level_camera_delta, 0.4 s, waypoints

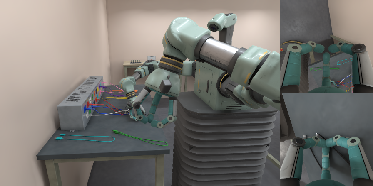R 0 483 982, 37 87 -32, -65 49 58, 0, tips 0 -6 131, 7 2 132, -7 2 132. L 20 218 420, -35 93 -14, -85 -38 -36, 12, tips 0 14 132, 12 -7 132, -12 -7 133. Base. Camera 487, 0 30 95, 100 2 0

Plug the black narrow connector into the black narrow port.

R500492499499501499517t500516486i477488476m524488476 L500500500500500500501t500500500i500500500m500500501 B500500500
